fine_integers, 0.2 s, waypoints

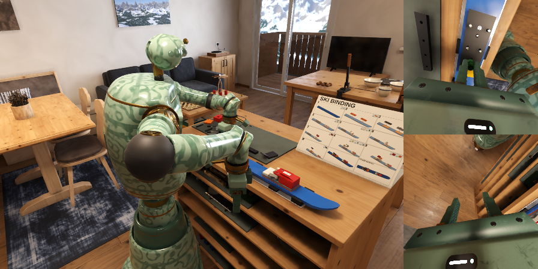R 282 -371 129, 0 0 -100, 17 98 0, 54. L 377 74 82, -1 0 -100, -87 -50 1, 14. Base. Camera 112 -943 653, 12 89 -44, 99 -15 -4
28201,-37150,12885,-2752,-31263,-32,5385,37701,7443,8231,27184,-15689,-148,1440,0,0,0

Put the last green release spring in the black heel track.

28198,-37150,12888,-2752,-31263,-30,5385,37737,7431,7791,27184,-15696,-136,0,-9,15,4
